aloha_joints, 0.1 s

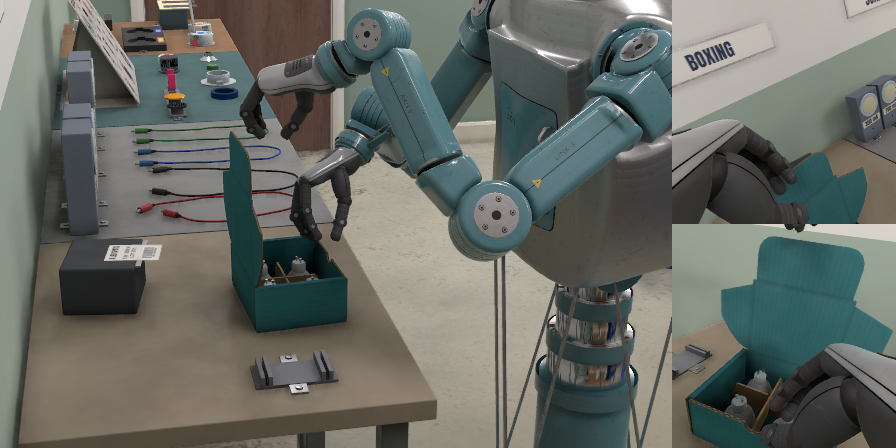R joints 31 22 -43 126 14 -76 68, 462 -13 98, 7 53 -84, 100 -2 7, 14, tips 15 32 125, 21 61 126, 4 61 125. L joints 62 13 -31 113 37 -92 45, 547 23 280, 10 -42 -90, -95 22 -21, 20, tips 15 -29 124, 21 -65 125, 4 -64 125. Torso joints 259. Base. Camera 880 1497 724, -26 -90 -36, -96 28 0
[1.088, 0.223, -0.541, 1.968, 0.639, -1.614, 0.785, 0.21, 0.015, -0.029, 0.124, 0.021, -0.065, 0.125, 0.004, -0.064, 0.125, 0.545, 0.376, -0.755, 2.199, 0.249, -1.327, 1.179, 0.15, 0.015, 0.032, 0.125, 0.021, 0.061, 0.126, 0.004, 0.061, 0.125, 0.259, 0.000, 0.000, 0.000]

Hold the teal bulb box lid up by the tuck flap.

[1.138, 0.220, -0.549, 1.866, 0.614, -1.579, 0.892, 0.21, 0.015, -0.029, 0.124, 0.021, -0.065, 0.125, 0.004, -0.064, 0.126, 0.529, 0.363, -0.761, 2.190, 0.211, -1.312, 1.198, 0.15, 0.015, 0.032, 0.125, 0.021, 0.061, 0.126, 0.004, 0.061, 0.125, 0.259, 0.000, 0.000, 0.000]
